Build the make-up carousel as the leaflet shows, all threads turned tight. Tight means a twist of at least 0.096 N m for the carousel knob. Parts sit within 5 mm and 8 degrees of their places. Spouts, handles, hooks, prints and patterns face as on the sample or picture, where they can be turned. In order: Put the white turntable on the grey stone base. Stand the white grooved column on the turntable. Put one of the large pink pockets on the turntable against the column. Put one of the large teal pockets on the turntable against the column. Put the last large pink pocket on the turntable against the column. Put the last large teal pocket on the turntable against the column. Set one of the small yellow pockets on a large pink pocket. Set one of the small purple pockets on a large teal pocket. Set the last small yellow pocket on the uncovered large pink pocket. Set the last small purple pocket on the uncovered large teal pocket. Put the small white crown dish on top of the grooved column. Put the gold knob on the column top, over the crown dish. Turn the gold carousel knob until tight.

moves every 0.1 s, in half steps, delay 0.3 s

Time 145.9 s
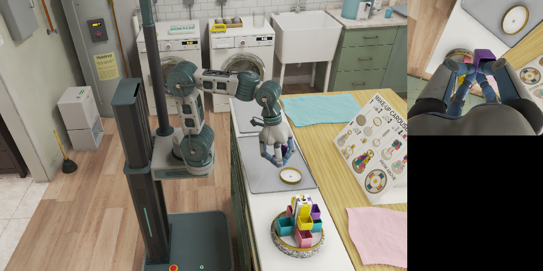C536 R558687459520597486596478485005t500488656i513500657m500512657r492500656e478618493

R489494393503526490500m500488493
R496500414501516492500t500507496i486501492m500486492r513500492
R502506440500508496500t500508496i484501491m500484491r515500491
R504510464t500505498i488501494m500489494r511500494
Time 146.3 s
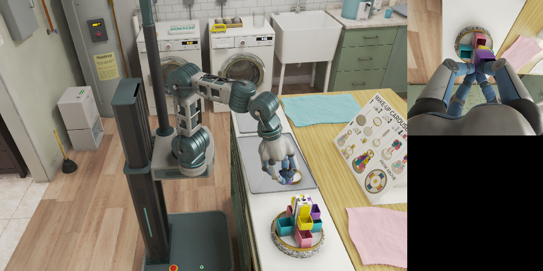C536 R555683433526595482583468453005t500488656i514500657m500512657r492500656e480617488

R509512485i488501494
R508508495498500498500i488501494
Ri488501494
Ri488501494
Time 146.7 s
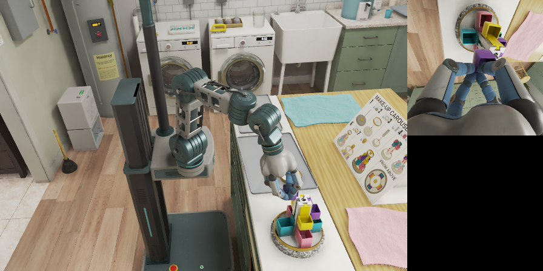C536 R555684419528594481578467447005t500488656i514500657m500512657r492500656e485618481

R500500500
hold
R502500500
R504502500506500502500
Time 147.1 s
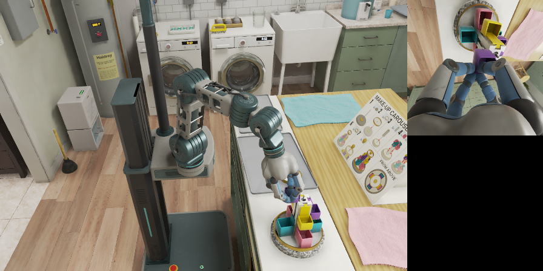C536 R556685418529594481577465447005t500488657i514500657m500512657r492500657e485618480

R506506500512500505500
R504508498
R500508500
R500508502
R500510500
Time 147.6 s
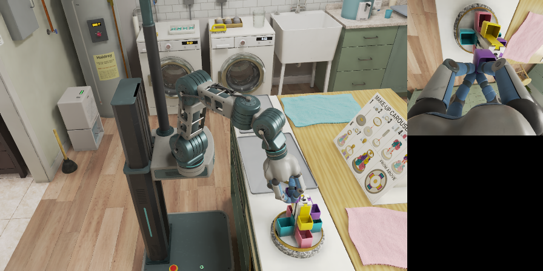C536 R557686418527595485578470445005t500488657i514500657m500512657r492500657e488619478

R500514500
R500516500500498500500
R500520498500494500500
R502528494500488500500
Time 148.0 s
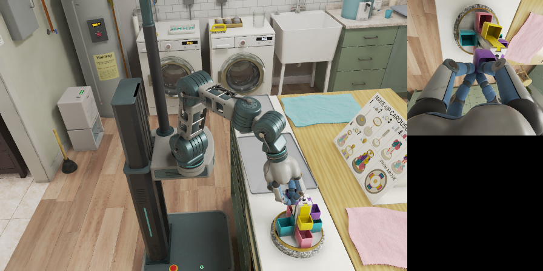C536 R557688418527595486578470445005t500488657i514500657m500512657r492500657e488619477

R505542486500472500500
R509552479500456500500
R516554475500448500500t500506497i487501493m500488493r512500493
R518550477500448500500t500507496i485501492m500486492r513500492
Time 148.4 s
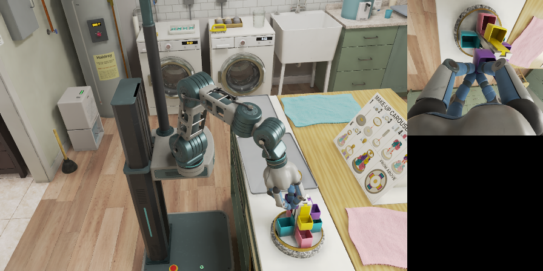C536 R558693417527595488582470451005t500488657i514500657m500512657r492500657e489620476

R517538481500452500500t500508495i483501490m500484491r515500490
R515526485500460500500t500509495i483501490r516500490
R513514491500472500500i483501490
R508506495500484498500t500508496i483501491
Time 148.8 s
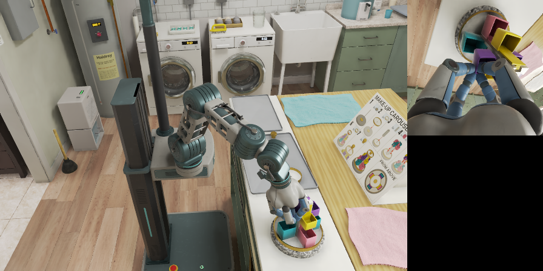C536 R561705413529596499594471485005t500488656i514500657m500512656r492500656e494624465

R500500502500502498500t500505498i488501494m500489494r510500494
R492500507500520500500i488501494
R489500509500524500500i488501494
R492500507500520500500t500504498i491501495m500491496r508500496e485492515
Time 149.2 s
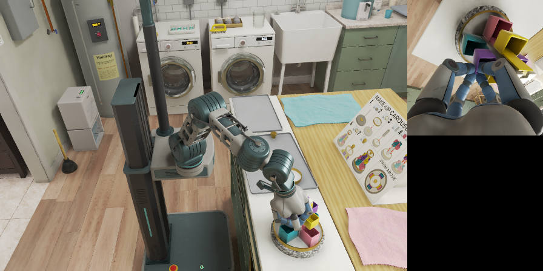C536 R563707411530595504595470502005t500488656i513500657m500512656r492500656e497628459

R494500504t500501499i497500498m500497498r503500498
R496498502500504500500t500499500i501500500m500501500r499500500
Rt500497500i503500500m500503500r497500500
Rt500495500i504500500m500504500r495500500
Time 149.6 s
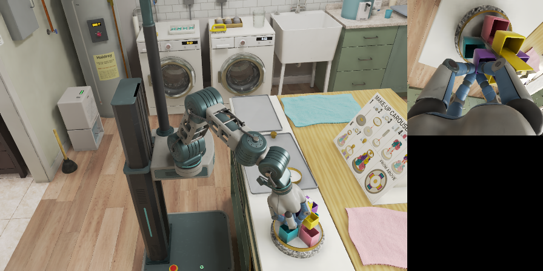C536 R561707412530595500595470487006t500488656i514500657m500512657r492500657e495626462

R500500500t500496500
Rt500498500r495500500
Rt500499500m500502500r494500500
Rt500499500m500502500
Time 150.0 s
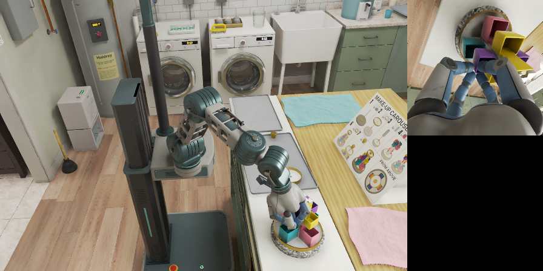C536 R561707413530595500595470487013t500484656i518500657m500516657r488500657e494626462

Rt500498501r497500501
Rr498500501
hold
hold
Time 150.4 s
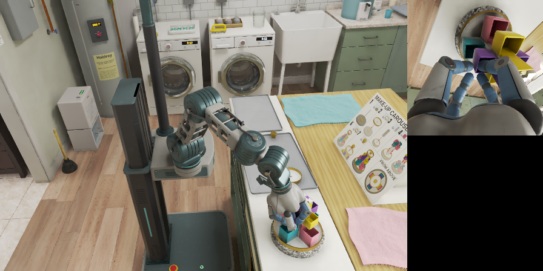C536 R561707413530595500595470487018t500482657i519500657m500518657r482500657e494626462

R500488500
R500474500
R502456504
R501440508
R503430518
R504430530
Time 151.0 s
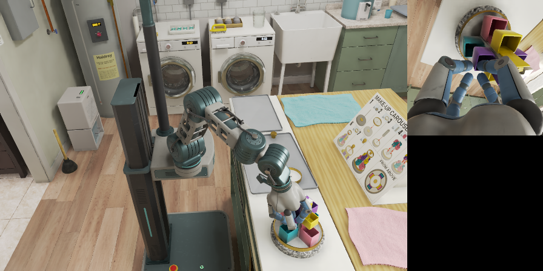C536 R561705412530595499594470486019t500481657i519500657m500519657r481500657e494626463

R505442546
R506458561t500497500i503500500m500503500r497500500
R509478575
R510496587500498500500t500498500
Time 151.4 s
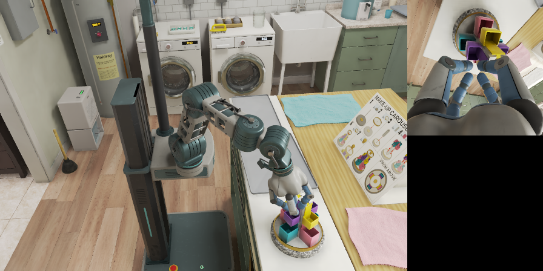C536 R561691416530595499594470487019t500481657i519500657m500519657r481500657e493623466

R512516597498490502500
R512528601496480504500e475490544
R512540601492466503500
R510546597490454503500
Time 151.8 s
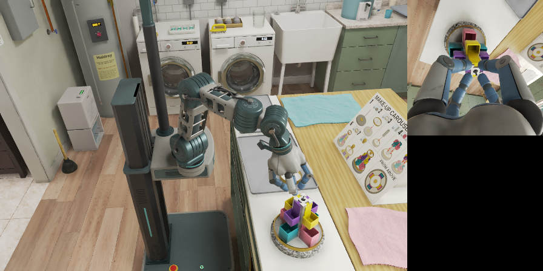C536 R563685432530595499594470487024t500478657i521500657m500521657r478500657e489619477

R512552593488444503500
R512556591488440503500
R510558587486438503500
R511560585486436503500
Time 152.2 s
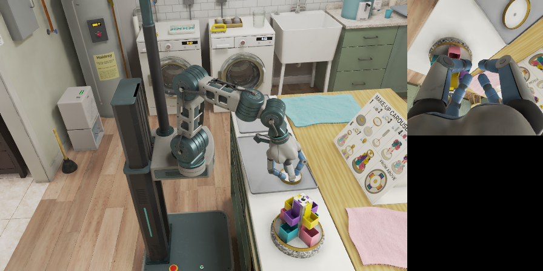C536 R566693453528596500595472511025t500478657i522500657m500522657r478500657e485618485

R511564583488438503500
R509568583490444503500
R509570579492452501500
R507566571494464500500
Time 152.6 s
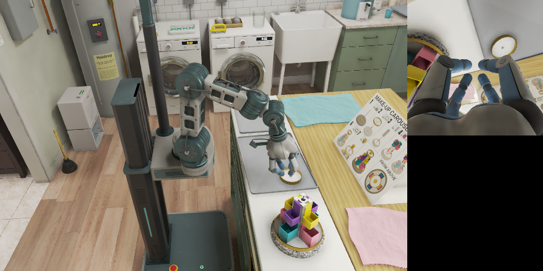C536 R568708475525597503577479561025t500478657i522500657m500522657r478500657e488617488

R505556552496478500500
R504542534498490500500
R503526518500496500500
R499516508
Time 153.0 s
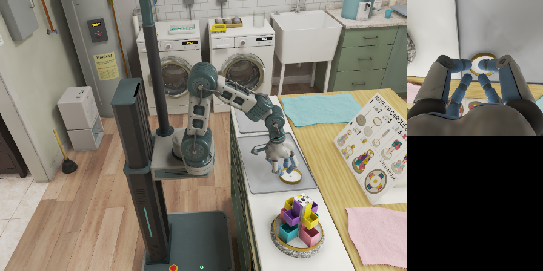C536 R570721489522597505555483582025t500478657i522500657m500522657r478500657e495618490

R500506502
hold
hold
hold
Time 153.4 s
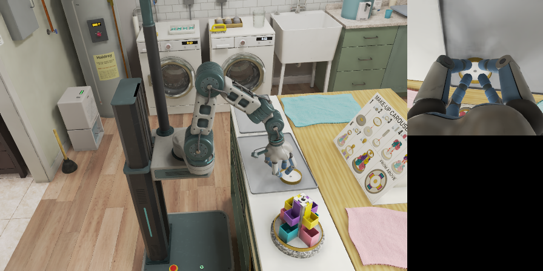C536 R570728494522597505551484585025t500478657i522500657m500522657r478500657e500619491

R500506500
R500514500
R500522500
R500526500
R500526500
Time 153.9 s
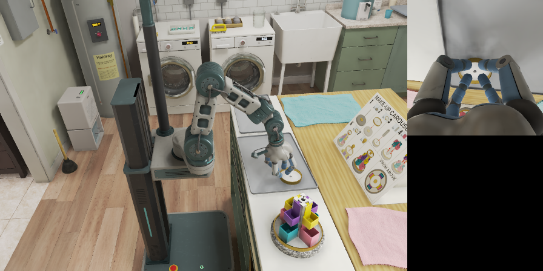C536 R570728494522597505551484585025t500478657i522500657m500522657r478500657e501619491

R500522500t500505500i496500500m500496500r505500500
R500514500
R500506500t500505500i496500500m500496500r505500500
R500502500t500505500i496500500m500496500r505500500
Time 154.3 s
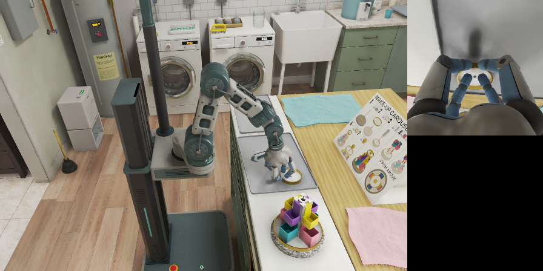C536 R571733494522597505551484585025t500478657i522500657m500522657r478500657e505620491

R500502500t500505500i496500500m500496500r505500500
R500502500t500505500i496500500m500496500r505500500
Rt500500499i496500500m500496500r505500500
Ri495500500m500495500r500500499
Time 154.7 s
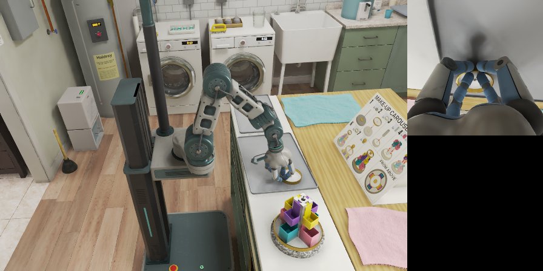C536 R570735494522597505551484585014t500484658i517500657m500517657r484500658e506620491

R500502500t500502500i499500500m500499500r503500499
Rt500514494i484500490m500484490r519500489
Rt500524486i469500477m500469477r535500476
Rt500529478i460500465m500460465r542500463
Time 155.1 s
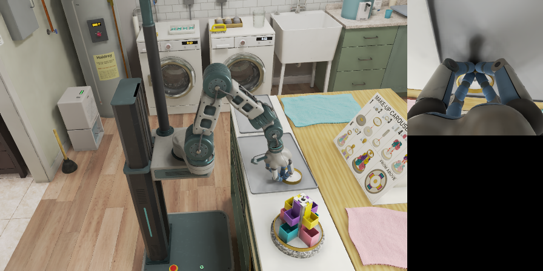C536 R570736494522597505551484585009t500486657i513500658m500514658r486500658e506620491

Rt500528479i461500467m500462467r541500465
R500494500m500463468
R500486500t500527481
R500472498
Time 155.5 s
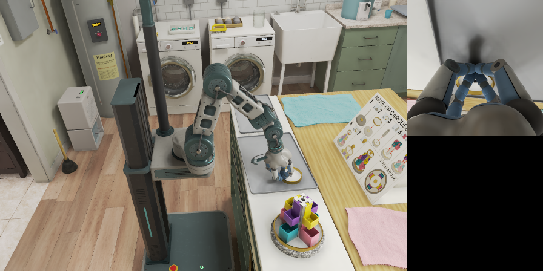C536 R570736494522597505551484585002t500489656i511500656m500511656r490500657e506620491

R499456492500502500500
R497440480500508502500
R494424466500518504500
R495416452502526504500
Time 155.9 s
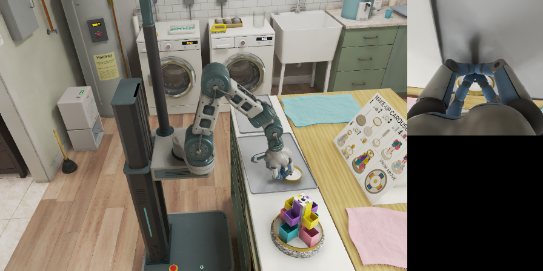C536 R570733494522597505551484585002t500490656i511500656m500511656r490500657e504619491

R492414439502536504500e456496491
R490418431500544506500e468498492
R491422429500550506500
R493426427500554506500
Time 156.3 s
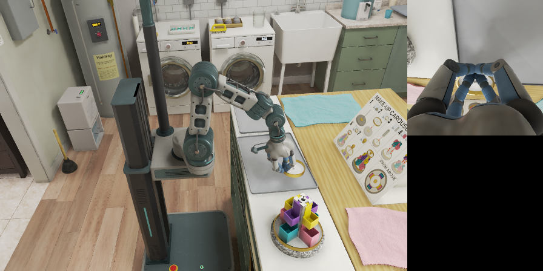C536 R569717487521598503561485578002t500490656i511500656m500511656r490500657e494618490

R491430421498554504500
R489434417498554504500
R491440415498552502500
R494448411496548502500
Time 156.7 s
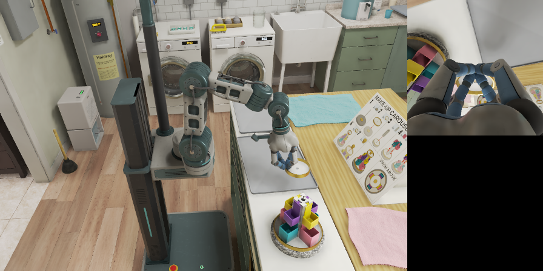C536 R567700472517598496585487551002t500490656i511500656m500511656r490500657e488617489

R492454409496542502500
R492468413496532500500
R493484421498522500500
R496496434498514500500
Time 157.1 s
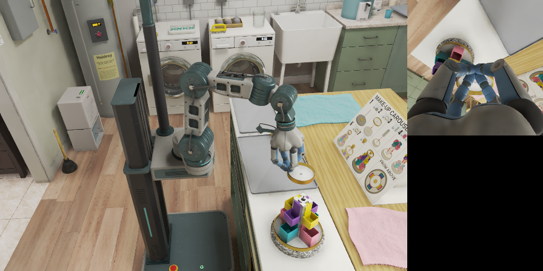C536 R565687454513599489598489516002t500490656i510500656m500511656r490500657e491617488

R499506452
R500510470498502500500
R499510484498502500500
R499508492
